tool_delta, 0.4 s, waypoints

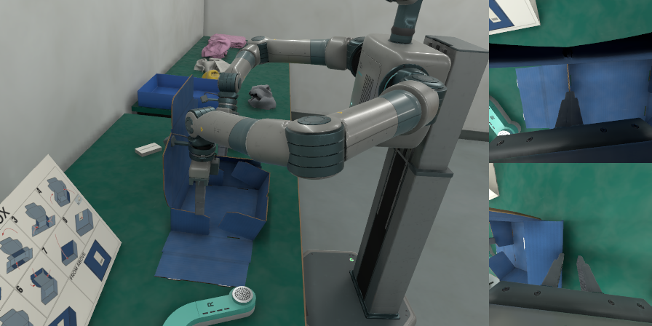R -31 639 1191, -3 90 -43, 19 43 88, 33. L -76 627 850, -1 100 -1, 1 1 100, 0. Base. Camera 715, 4 48 87, 100 -8 0

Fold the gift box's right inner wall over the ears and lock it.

R501497506501500500566 L500501510499499501500 B500500500
